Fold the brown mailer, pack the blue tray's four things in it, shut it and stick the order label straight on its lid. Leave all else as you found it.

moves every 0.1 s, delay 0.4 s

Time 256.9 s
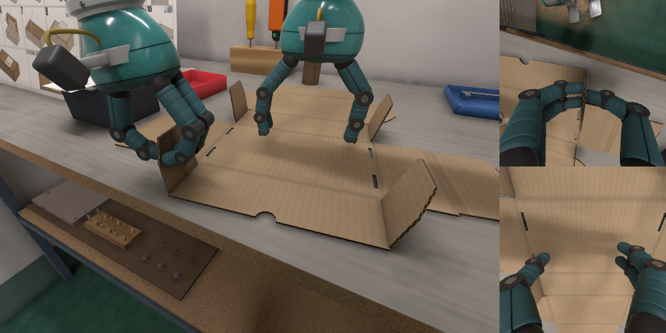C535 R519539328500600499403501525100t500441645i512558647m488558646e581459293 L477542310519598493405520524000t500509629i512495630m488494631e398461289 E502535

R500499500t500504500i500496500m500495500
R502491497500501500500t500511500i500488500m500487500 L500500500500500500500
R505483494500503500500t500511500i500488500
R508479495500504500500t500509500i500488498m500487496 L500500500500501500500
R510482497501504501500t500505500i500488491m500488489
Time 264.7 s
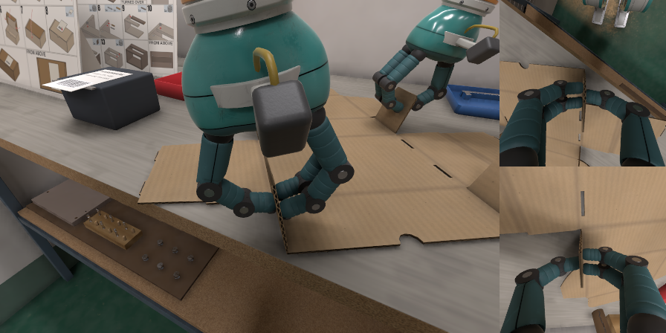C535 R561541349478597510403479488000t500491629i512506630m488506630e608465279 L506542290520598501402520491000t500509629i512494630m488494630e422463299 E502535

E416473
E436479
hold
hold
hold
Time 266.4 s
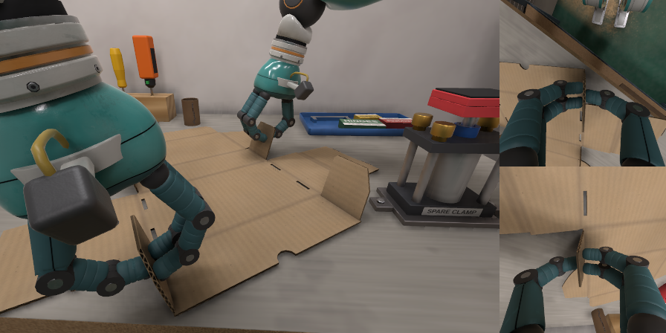C527 R505544363476597500417479448002t500488629i512508631m488507630e577468319 L480545287518598509415520452000t500509629i512494630m488495630e401466260 E478527

R497484488500500497500t500480511i500527516m500528516
R496493480500500496500t500473515i500527515m500528515
R495498477500500495500t500477512i500525510m500527510
R495499476499501495500t500482506i500516503m500517503e496491500
R494500476499501495500e493491501
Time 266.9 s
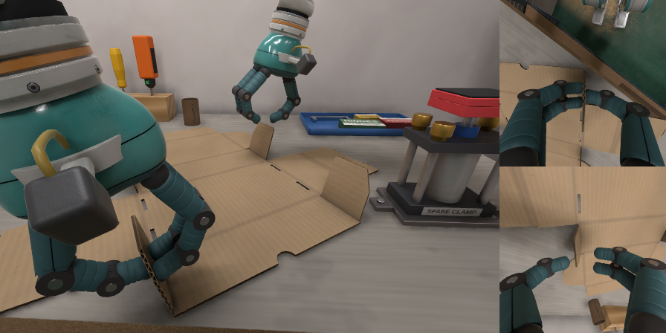C527 R505534361478597500416481448047t500467633i512532637m488530637e578462319 L480545286518598509415520452000t500509629i512494630m488495630e401466260 E478527

R494500476499500495500i500504500m500504500
R494501476499500495500t500498500
R494500476500500495500
R494500476500500495500t500499500
R494500476499500495500
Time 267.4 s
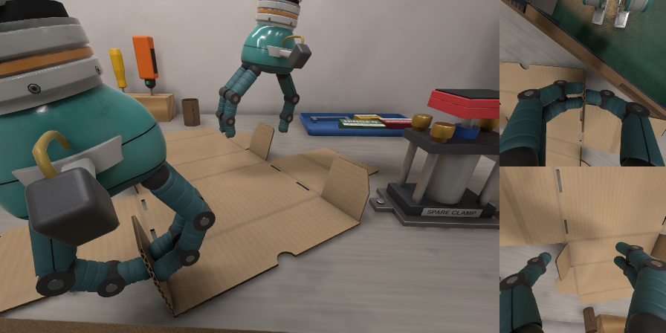C527 R502533349486599500415488449097t500442646i512557647m488557647e578459319 L480545287518598509415520452000t500509629i512494630m488495630e401466260 E478527

R495502476499500494500
R495505477499500495500
R496511483500500496500
R498519489
R499523495e493508502
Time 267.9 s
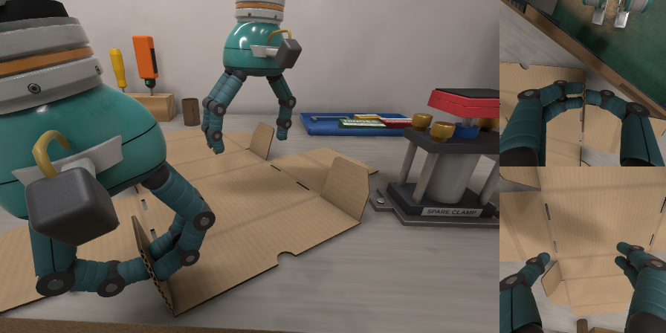C527 R500533336496600500414496449099t500441646i512558647m488558647e574457319 L480545287518598509415520452000t500509629i512494630m488495630e401466260 E478527

R499523499499500500500
R500520500
R500516500 Li500507496m500506497
R500511500
R500508500
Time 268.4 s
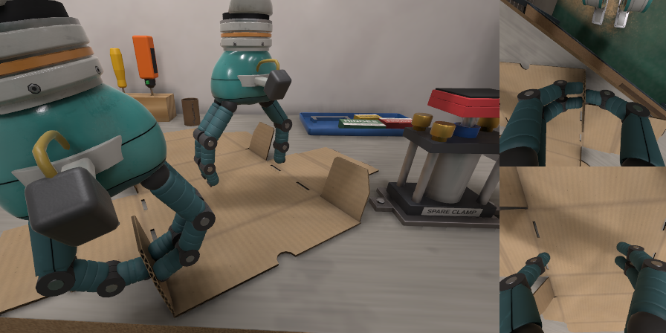C527 R498542330501600500414500449099t500441646i512558647m488558647e569459320 L480545286518598509415520452000t500509629i512494630m488495630e401466260 E478527

R500506500
R500507500
R501509500
R501512500i500501500m500501500
hold
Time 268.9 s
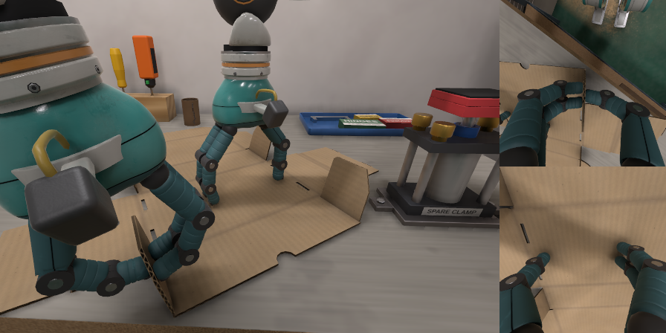C527 R498548329500600499414500449100t500441646i512558647m488558647e568463321 L480545287517598509415520452000t500509629i512494630m488494630e401466260 E478527

Rm500502500
hold
Ri500502500
hold
Rm500503500
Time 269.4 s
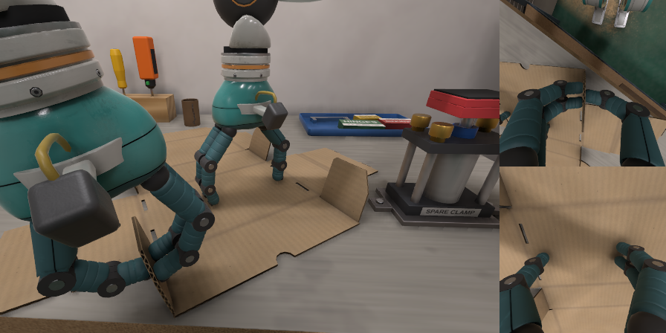C527 R498548330500600499414499449100t500440645i512557646m488557646e568464321 L480545287518598509415520452000t500509629i512494630m488494630e401466260 E478527

Rt500502501 L500498502
L499492511
Ri500503501 L497486521
Rm500504501 L491486527501499500500
Rt500502501 L487490529
R502512499t500503501 L485496531
L484502531501500500500
Rt500505501i500498500m500499500 L484511530i500506497m500508494
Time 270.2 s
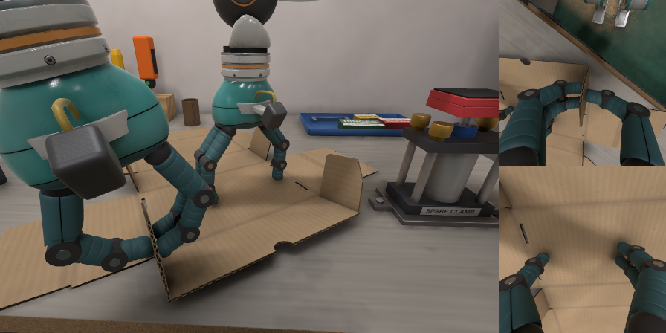C527 R498548330500600500414500450101t500440645i512558646m488558646e568464321 L479542291518598508415519451000t500511631i512494630m488494631e401465261 E478527

Rt500508501i500495501m500496501 L486516527
Rt500512501i500492501m500493501 L492513517
L497507508
Rt500511501i500493501
Rm500494501 Lt500492497m500510492
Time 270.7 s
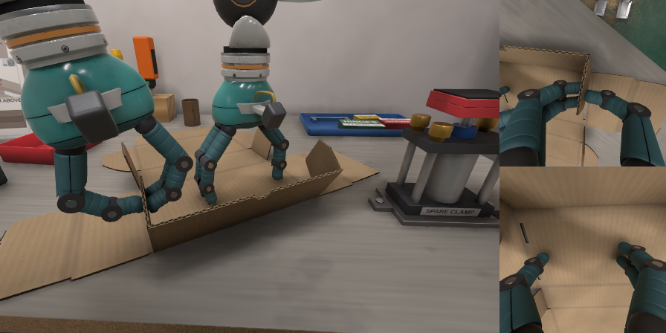C527 R498548330500600500413500450103t500440645i512560647m488560647e568464321 L472542305518598508415519451000t500510628i512494630m488493632e400466260 E478527

Rt500510501i500494501 Lt500494498i500505498m500508494
Rt500509501m500495501 Lt500498499i500502499m500503498
Ri500495501 Lt500501500i500499500m500499500
Rt500508501 Lt500502500i500498500m500498500
Rm500496501 Lt500503500i500496500m500496500
Rt500507501i500496501 Lt500505500i500496500m500495500
Lt500510500i500488500m500488499
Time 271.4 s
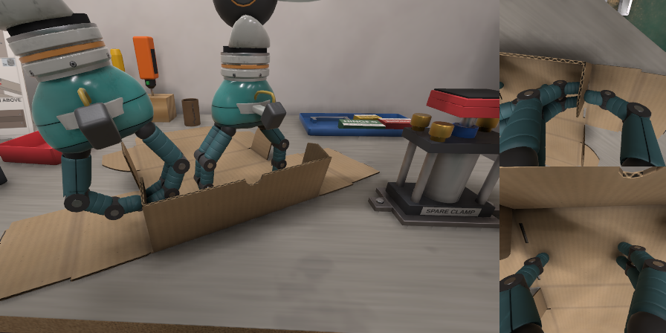C527 R498548330500600500413499450103t500440645i512559646m488560647e568464321 L471544307518598509415520452000t500510628i512494630m488492632e401467260 E478527

Lt500507501m500490499
Lt500505501m500493499
hold
hold
hold
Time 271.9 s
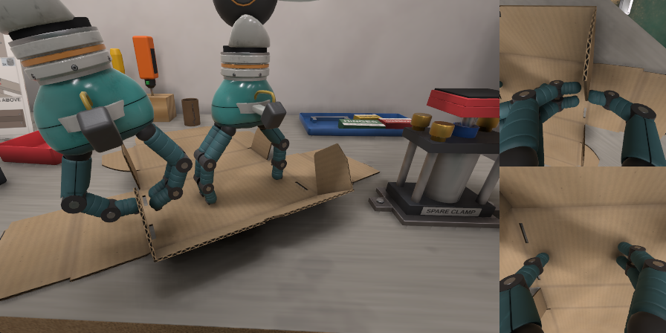C527 R498548330500600500413499450103t500440645i512559646m488560647e568464321 L470544307518598509415520451016t500518628i512486630m488484632e401468260 E478527

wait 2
L498501504
L487500519500501500500
L475500535500502500500e502501502
L473500541500502500500e506502504
L477501539e509504506
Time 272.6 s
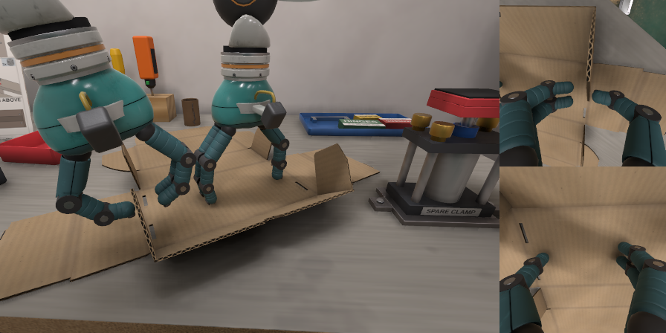C527 R498548330500600500413499450103t500440645i512559646m488560647e568464321 L470544308518598509415520451024t500521629i512480630m488480631e401468260 E478527

L480501536
L482502534
L482502534
L483502532
L490501520
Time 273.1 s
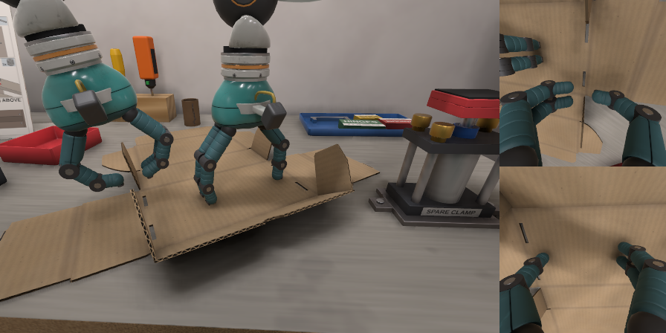C527 R498548330500600500413499450103t500440645i512559646m488560647e568464321 L458545327518598508414520453024t500521629i512480630m488480631e404470263 E478527

L497501507
L499501502
hold
hold
hold
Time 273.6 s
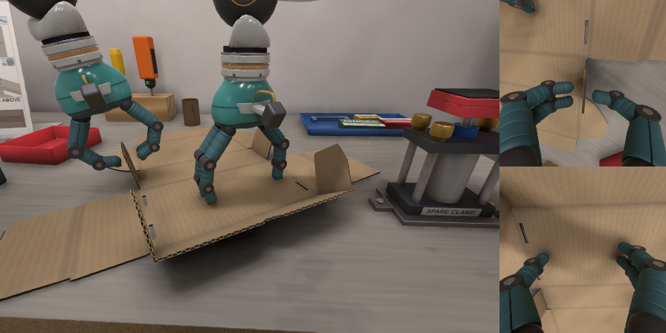C527 R498548330500600500413499450103t500440645i512560646m488560647e568464321 L451545339518598508414520453024t500521629i512480630m488480631e411473266 E478527

hold
hold
L500501502
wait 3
Lt500494500i500504500m500505499
hold
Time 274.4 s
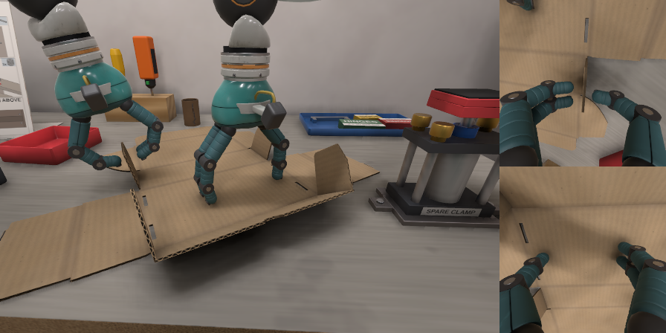C527 R498548330500600500413499450103t500440645i512559646m488560647e568464321 L451545339518598509414520453024t500521629i512480630m488480631e411473267 E478527

Lt500494500i500504501m500505500
Li500504500m500505500
Lt500498500i500505500m500505500
Lt500498500i500505500m500505500
Lt500497500i500505500m500505500
Lt500497500i500505500m500505500
Lt500496500i500505500m500505500
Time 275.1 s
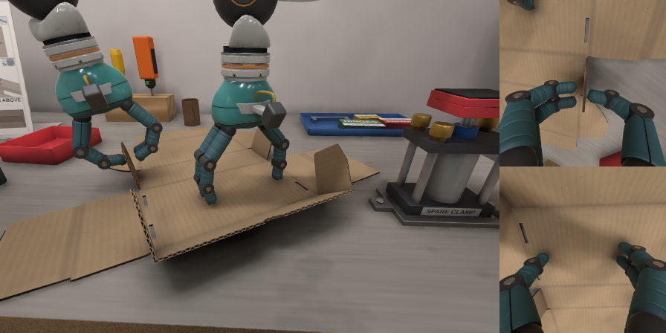C527 R498548330500600500413499450103t500440645i512560646m488560647e568464321 L451545339518598509414520453013t500515629i512484631m488485631e411473267 E478527

Lt500496500i500505500m500505500
Lt500496500i500504500m500504500
Lt500498498i500501499m500502499
Lt500495496i500504497m500504497
Lt500492494i500506496m500506495
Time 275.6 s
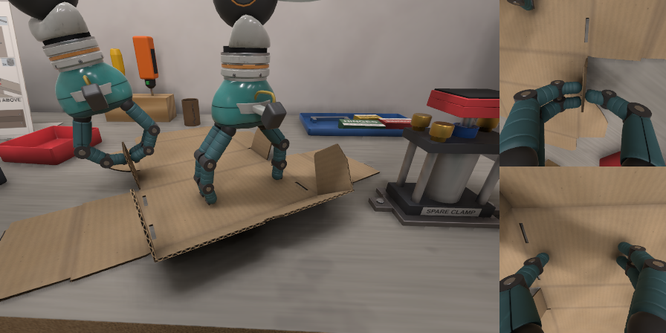C527 R498548330500600500413499450103t500440645i512559646m488560647e568464321 L451545339518598509414520453002t500511630i512492631m488492631e411473267 E478527

Lt500493494i500506496
Lt500492495i500507497m500507496
hold
hold
hold
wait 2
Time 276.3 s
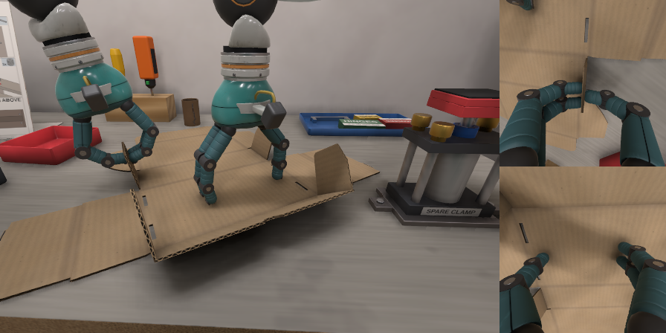C527 R498548330500600500413499450103t500440645i512560646m488560647e568464321 L451545339518598509414520453000t500509629i512494630m488494630e411473267 E478527

hold
L504497497501500501500
L511490490503500502500
L516488481504501502500e485483492
L518490475504501502500
L519496472504500502500
L519504471505500502500
L518512472504501502500
L516518473504501502500i500507494m500507497
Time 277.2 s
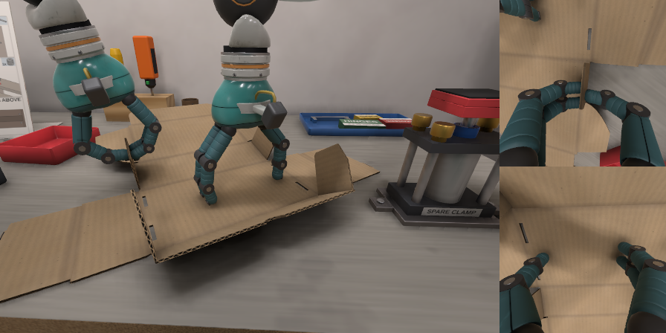C527 R498548330500600499414499449103t500440645i512559646m488560647e568464321 L455541334514598514413519454000t500510630i512494631m488494630e406467264 E478527

L513518480503500501500
L507512490
hold
hold
Lt500494497i500507495m500505498
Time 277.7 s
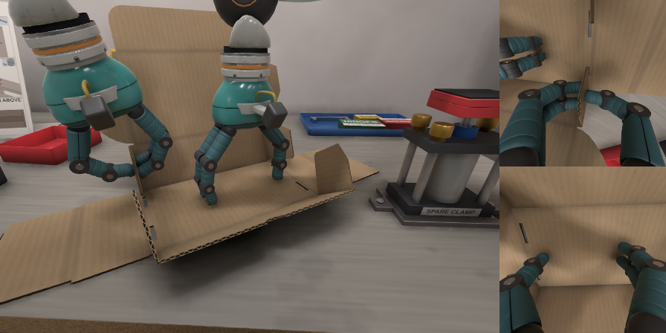C527 R498548330500600499414499449103t500440645i512559646m488560647e568464321 L462543322510597523412519456000t500510629i512493632m488494630e402466261 E478527

Lt500498499i500502498m500502499
Lt500501500i500499500m500499500
Lt500502500i500498500m500498500
Lt500504500i500496500m500497500
Lt500505500i500495500m500496500
L500501501t500512500i500487499m500487500
Lt500517501i500482499m500484500
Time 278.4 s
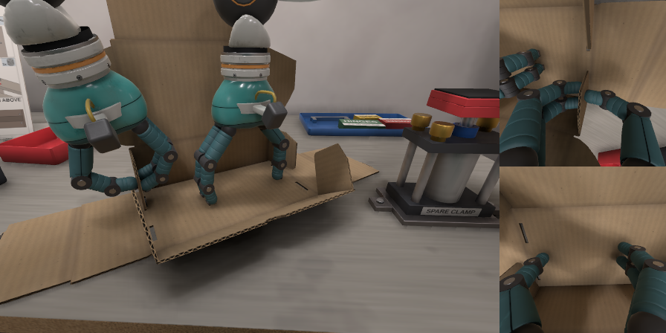C527 R498548330500600499414499449103t500440645i512559646m488560647e568464321 L463545320509597524412519456001t500511629i512492632m488493630e402467261 E478527

Lt500513501m500484500
Lt500507501
hold
hold
L499497501
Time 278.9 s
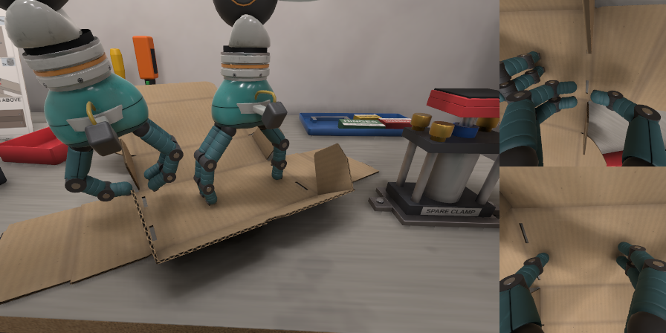C527 R498548330500600499414499449103t500440645i512559646m488560647e568464321 L464546320510597523412519456023t500522629i512481631m488482630e402467261 E478527

L498478498498500498500t500500499e495485496
L496458496496499495500e490476491
L492452493492497493500e488477488
L488458491488494491500e487485487
L483473490483489488500e487495488
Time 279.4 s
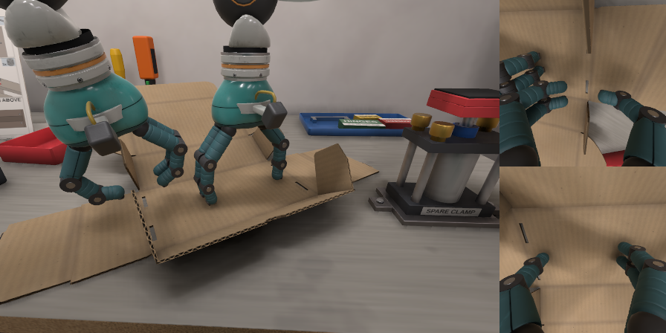C527 R498548330500600499414499449103t500440645i512559646m488560647e568464321 L463544319510597523412520456040t500529630i512472631m488472631e401464260 E478527

L478488489479485487500
L476495488478483486500
L476496488478482486500
L476497488478483487500
L476497488477483487500
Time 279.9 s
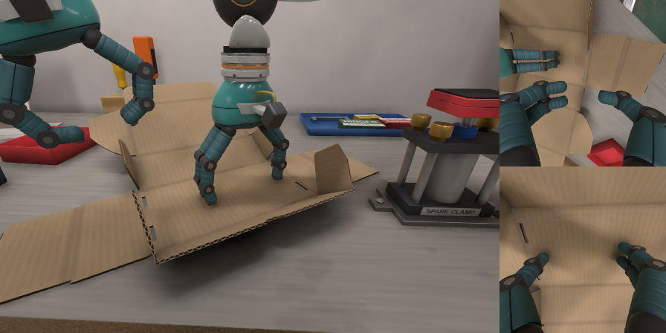C527 R498548330500600499414499449103t500440645i512559646m488560647e568464321 L458524315523597508421523444040t500529629i512472631m488472631e395457255 E478527

L476497487477483486500
L477498488479484487500
L486499493488490492500e494505493
hold
L500500501499500500500
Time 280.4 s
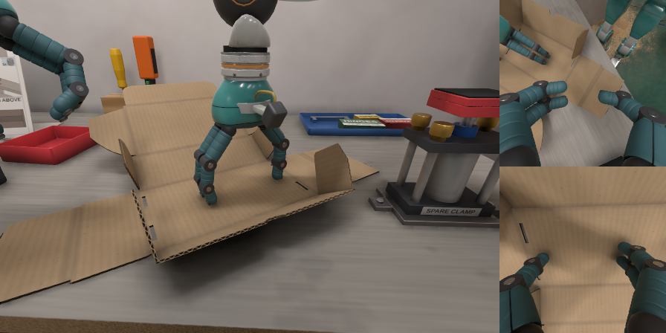C527 R498548330500600499414499449103t500440645i512559646m488560647e568464321 L445520306552583479452508412040t500529629i512472631m488472631e387465247 E478527

hold
hold
Lt500500501
Lt500509506i500491506m500490506
Lt500533511i500466512m500466512
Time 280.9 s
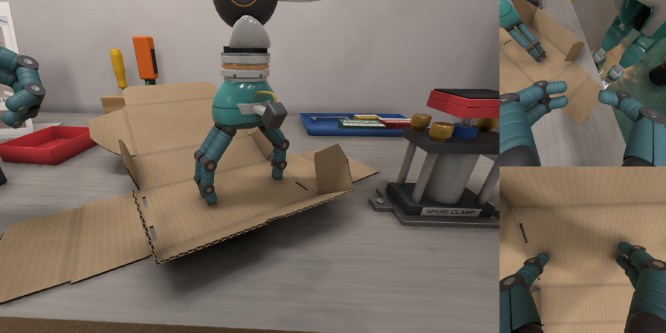C527 R498548330500600499414499449103t500440645i512559646m488560647e568464321 L441519303562574474464498407040t500529629i512472631m488472631e386467246 E478527

Lt500556504i500441505m500441505
Lt500560492i500438493m500438493
Lt500543486i500459488m500459488
Li500482490
Lt500508494i500493494m500492494
hold
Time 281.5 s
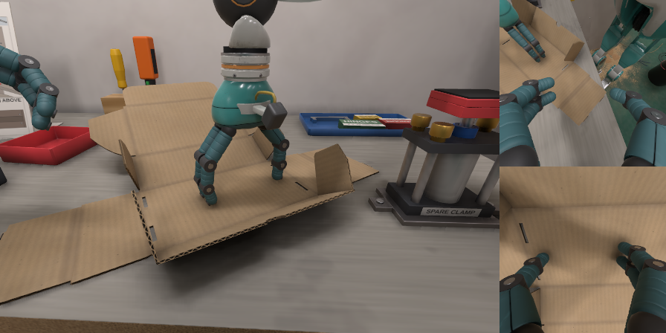C527 R498548330500600499414499449103t500440645i512559646m488560647e568464321 L441519303562574474464498407100t500558640i512441643m488442643e386467246 E478527

L500503502500498499500i500497498
L501509504500491496500m500499499
L502516506499484493500
L503520507499481492500
L503519508500480491500
